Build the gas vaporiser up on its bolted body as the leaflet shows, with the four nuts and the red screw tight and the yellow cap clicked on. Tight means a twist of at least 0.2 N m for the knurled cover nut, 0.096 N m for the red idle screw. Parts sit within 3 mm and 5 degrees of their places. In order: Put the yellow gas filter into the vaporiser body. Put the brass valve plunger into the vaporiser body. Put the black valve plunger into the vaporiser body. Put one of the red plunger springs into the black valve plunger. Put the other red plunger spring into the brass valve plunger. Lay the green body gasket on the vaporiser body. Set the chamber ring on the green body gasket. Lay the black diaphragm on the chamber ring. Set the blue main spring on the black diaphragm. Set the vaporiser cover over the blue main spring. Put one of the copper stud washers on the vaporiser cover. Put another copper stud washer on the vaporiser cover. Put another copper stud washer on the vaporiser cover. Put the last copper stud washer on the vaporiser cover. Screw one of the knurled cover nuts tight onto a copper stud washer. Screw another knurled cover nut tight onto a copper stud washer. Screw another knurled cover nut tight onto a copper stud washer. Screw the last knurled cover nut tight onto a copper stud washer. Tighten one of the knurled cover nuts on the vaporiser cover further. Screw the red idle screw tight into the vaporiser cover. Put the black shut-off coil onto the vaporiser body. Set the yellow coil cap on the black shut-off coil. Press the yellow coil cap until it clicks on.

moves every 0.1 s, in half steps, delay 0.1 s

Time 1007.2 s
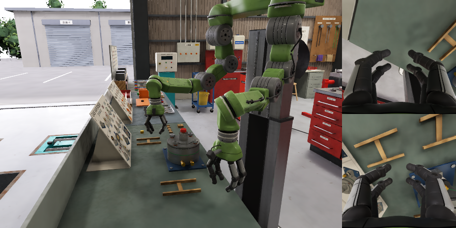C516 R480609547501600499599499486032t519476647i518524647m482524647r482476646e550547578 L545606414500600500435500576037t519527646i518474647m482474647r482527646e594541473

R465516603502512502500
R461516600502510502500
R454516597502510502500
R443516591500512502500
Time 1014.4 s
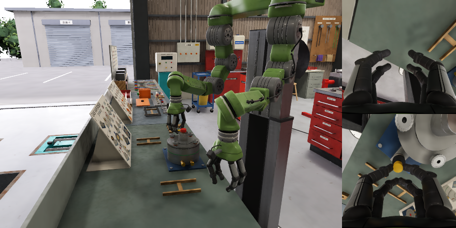C516 R507603530500600501439501421015t519483646i518514646m482504647r482493646e563554581 L545606414500600500435500576037t519527646i518474647m482474647r482527646e594541473

hold
R503498504
hold
R501500504
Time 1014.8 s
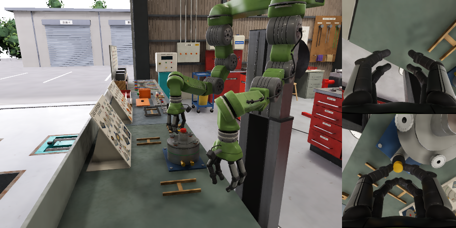C516 R507603530500600501439501421015t519483646i518514646m482504647r482493646e563554582 L545606414500600500435500576037t519527646i518474647m482474647r482527646e594541473

hold
hold
R502498502
hold
R502502500
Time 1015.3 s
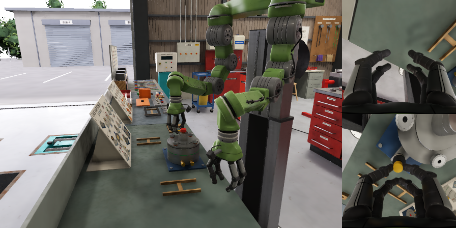C516 R507603530500600501439501421015t519483646i518514646m482504647r482493646e563554582 L545606414500600500435500576037t519527646i518474647m482474647r482527646e594541473

R502506498
R500508498
R500508500
R500510502
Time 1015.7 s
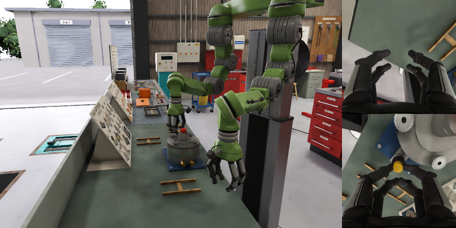C516 R507604530500600501439501421015t519483646i518514646m482504647r482493646e563555581 L545606414500600500435500576037t519527646i518474647m482474647r482527646e594541473

R502512502498500500500
R502514502
R502514502
hold
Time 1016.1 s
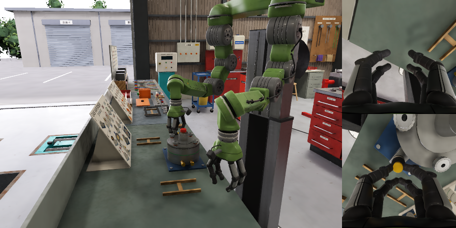C516 R507607530500600500439500421015t518483646i518514646m482504647r482493646e563556582 L545606414500600500435500576037t519527646i518474647m482474647r482527646e594541473

hold
hold
Rt500507497i500491497m500489495r500511495
R502496502t500501500i500499500m500499500r500501500
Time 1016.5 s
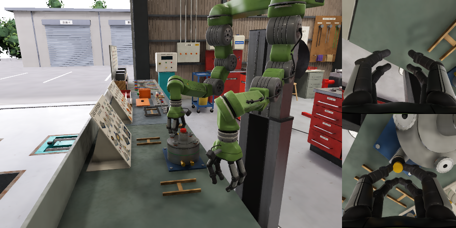C516 R507608530500600500439500421015t518483646i518514646m482504647r482493646e563556582 L545606414500600500435500576037t519527646i518474647m482474647r482527646e594541473

R502494502t500499500i500501500m500501500r500499500
R502492502t500498500i500501500m500501500r500499500
R500488502i500501499m500502499r500498499
R500484502t500498499i500502499m500502499r500498499
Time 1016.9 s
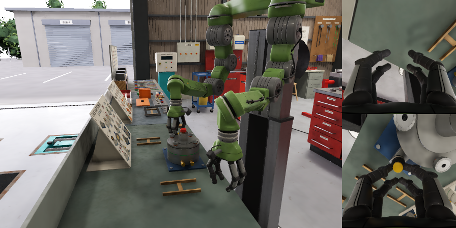C516 R507607530500600500439500420020t518480646i518516646m482506647r482491647e563556582 L545606414500600500435500576037t519527646i518474647m482474647r482527646e594541473

R500484502t500494500i500507500m500510500r500490500
R502486502i500506500m500515500r500488500
R502492502t500498500i500503500
R500496502t500502500r500495500
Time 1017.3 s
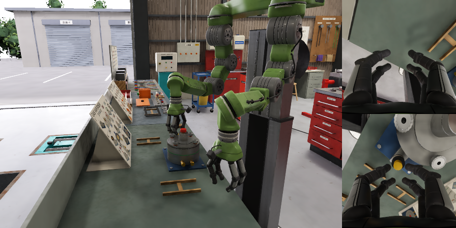C516 R507604530500600500439500421031t518475646i518522646m482517647r482482646e563555582 L545606414500600500435500576037t519527646i518474647m482474647r482527646e594541473

Rt500503500i500500501
Rm500501500
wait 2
Rt500504500i500494500m500495500r500504500
hold
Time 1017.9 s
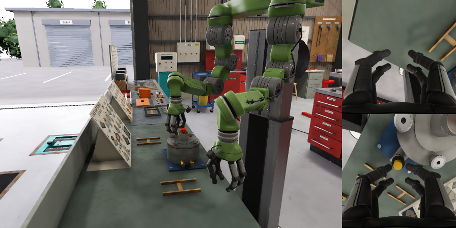C516 R507604530500600500439500421028t518478646i518522647m482522647r482479646e563555582 L545606414500600500435500576037t519527646i518474647m482474647r482527646e594541473

Rt500504500i500494500m500495500r500505500
Rt500504500i500494500m500495500r500505500
Rt500504500i500494500m500495500r500505500
Rt500504500i500494500m500495500r500505500
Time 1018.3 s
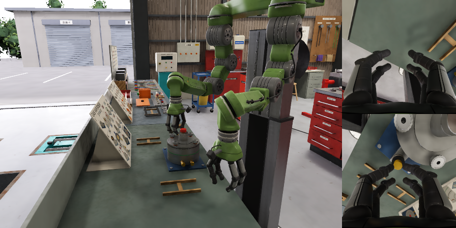C516 R507604530500600500439500421016t518483646i518515647m482516647r482484646e563555582 L545606414500600500435500576037t519527646i518474647m482474647r482527646e594541473

Rt500504501i500494500m500495500r500505500
Rt500504501i500494500m500495500r500505500
Rt500505500i500494500m500495500r500505500
Rt500506500m500494500r500505500
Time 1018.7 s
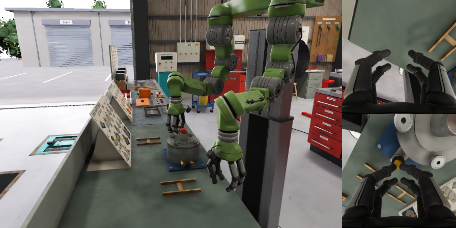C516 R507604530500600500439500421003t518488647i518508647m482510647r482490647e563555582 L545606414500600500435500576037t519527646i518474647m482474647r482527646e594541473

Rt500506500r500505500
Rt500505498i500492496m500493497r500507497
Rt500508496i500488494m500488495r500512495
R502500502t500504498i500494497m500493497r500506498
R502504502t500505498i500494497m500493497r500507497
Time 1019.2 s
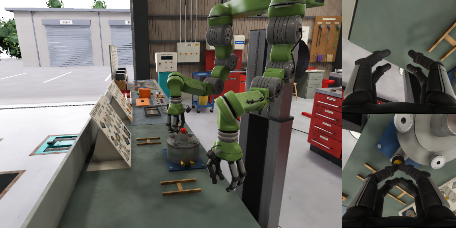C516 R507604530500600500439500421000t518493647i518505647m482506647r482494647e563555582 L545606414500600500435500576037t519527646i518474647m482474647r482527646e594541473

R502508502r500507497
R500510502t500504498i500494497m500494497r500506497
R501512504t500510495i500487493m500486493r500513493
R501516504t500522488i500470481m500469481r500530481
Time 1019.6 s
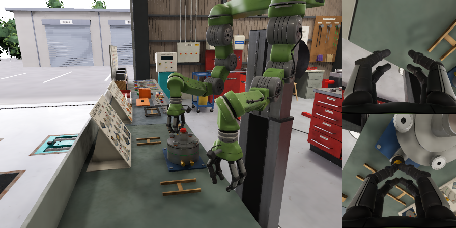C516 R507604530500600500439500421000t518493647i518505647m482506647r482494647e563555582 L545606414500600500435500576037t519527646i518474647m482474647r482527646e594541473

R500516502t500531479i500458467m500457466r500542467
R500512502t500532479i500458466m500457465r500543466
R500506502t500531479
R501500504
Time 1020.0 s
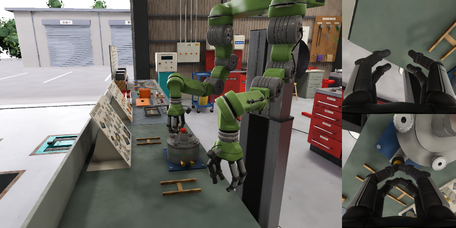C516 R507605530501600499439500421000t518495646i518504646m482504646r482495646e563555581 L545606414500600500435500576037t519527646i518474647m482474647r482527646e594541473

R501494504
R502492502
R502494502500500502500i500458466
hold
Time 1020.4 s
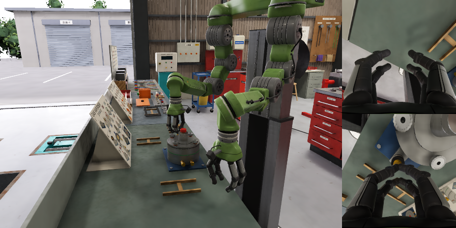C516 R507604529500600500439500420000t518495645i518504646m482504646r482495646e563555582 L544606414500600500435500576037t519527646i518474647m482474647r482527646e594541473

hold
hold
hold
hold
R500500502t500525484i500464474m500464473r500536474
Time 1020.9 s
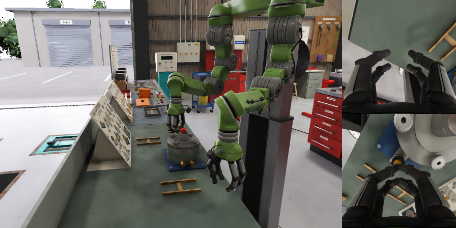C516 R507604530500600500439500421000t518495645i518504646m482504646r482495646e563555582 L545606414500600500435500576037t519527646i518474647m482474647r482527646e594541473

Rt500519489i500472482m500472481r500528482
Rt500512493i500481489m500481488r500519489
Rt500505497i500491496m500491495r500509495
Rt500500499i500498499m500497498r500502498
Ri500499499m500498498r500502498
Rt500496499i500504499m500503499r500497499
Rt500488501i500514501m500513501r500487501
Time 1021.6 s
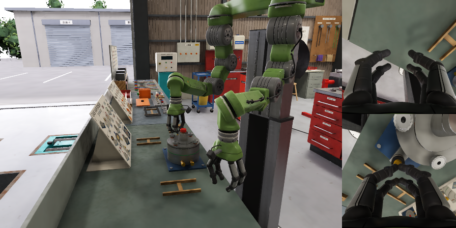C516 R507604530500600500439500421000t518492646i518505646m482506646r482493646e563555582 L545606414500600500435500576037t519527646i518474647m482474647r482527646e594541473

Rt500483501i500520501m500519501r500481501
R500498502
Rt500494500i500508500m500508500r500492500
Rt500499500m500502500r500498500
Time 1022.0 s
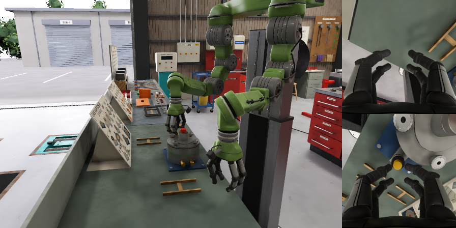C516 R507604530500600500439500421030t518476647i518522647m482522647r482477646e563555582 L545606414500600500435500576037t519527646i518474647m482474647r482527646e594541473

Rt500501500
Ri500499500m500499500r500501500
Rt500501500
R502500502t500501500r500501500
R502502502i500499500m500499500
R500506502r500501500
R500512502t500501500i500499500m500499500
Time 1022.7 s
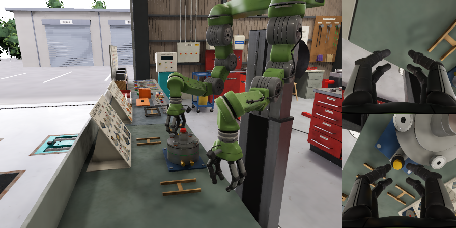C516 R507604530500600500439500421031t518476646i518524647m482524647r482476646e563555582 L545606414500600500435500576037t519527646i518474647m482474647r482527646e594541473

R500516502
R500514502
R502512502
hold
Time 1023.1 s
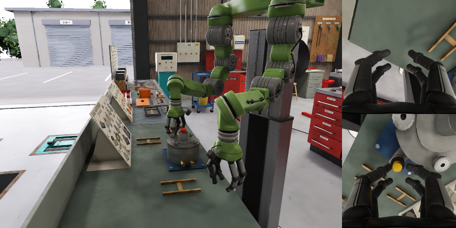C516 R507607530500600500439500421029t518477646i518523647m482523647r482477646e563556582 L545606414500600500435500576037t519527646i518474647m482474647r482527646e594541473

hold
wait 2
Rt500502500i500497500m500497500r500502500
Rt500505500i500495500m500495500r500504500
Ri500495500m500495500r500504500
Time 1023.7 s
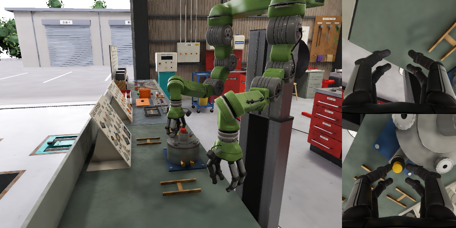C516 R507608530500600500439500421027t518479646i518521647m482521647r482478646e563556582 L545606414500600500435500576037t519527646i518474647m482474647r482527646e594541473

Rt500499500i500495500m500495500r500504500
Rt500499500i500495500m500495500r500504500
Ri500495500m500495500r500504500
Ri500495500m500495500r500504500
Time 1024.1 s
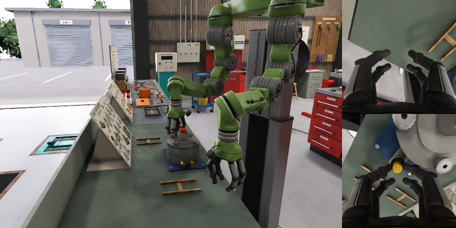C516 R507608530500600500439500421021t518479647i518515647m482515647r482483646e563556582 L545606414500600500435500576037t519527646i518474647m482474647r482527646e594541473

Ri500500499m500495500r500504500
Rm500495500r500504501
Rm500495500r500504501
Rm500495500r500505500
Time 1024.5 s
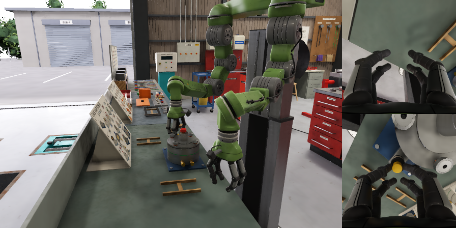C516 R507608530500600500439500421021t518479647i518515646m482509647r482487647e563556582 L545606414500600500435500576037t519527646i518474647m482474647r482527646e594541473

Rm500495500r500506500
Ri500500501r500506500
Rt500508498i500491497m500491496r500509496
Rt500521492i500473487m500474484r500526484
Rt500530485i500461476m500462471r500538472
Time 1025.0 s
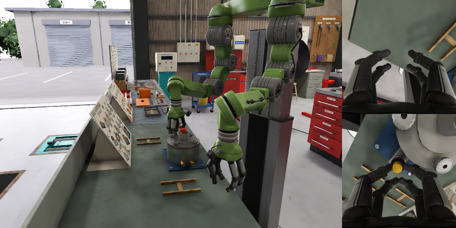C516 R507608530500600500439500421019t518480647i518515646m482505647r482493647e563556582 L545606414500600500435500576037t519527646i518474647m482474647r482527646e594541473

hold
R498494502t500530484i500461474m500461470r500539471
R498492502t500531482i500458471m500459466r500541467
R498490502
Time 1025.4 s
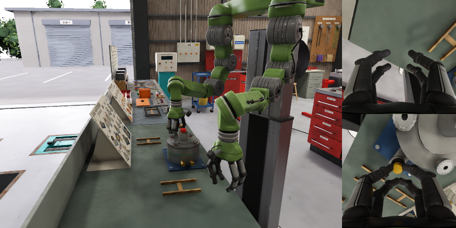C516 R507608530500600500439500420014t518483646i518513646m482504646r482494646e563557582 L545606414500600500435500576037t519527646i518474647m482474647r482527646e594541473

R498486502
R496484503
R496482503
hold
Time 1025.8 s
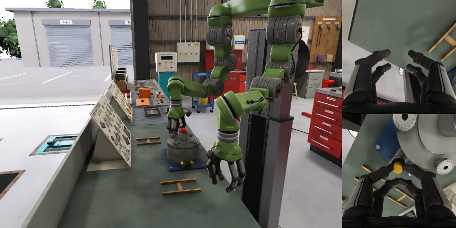C516 R507608530500600501439501421014t518483646i518513646m482504646r482494646e563557582 L545606414500600500435500576037t519527646i518474647m482474647r482527646e594541473

R498482502
hold
Rt500530483i500456469
R496486501t500523489i500464479m500467477r500533478
Rt500508497i500487495m500487494r500513494
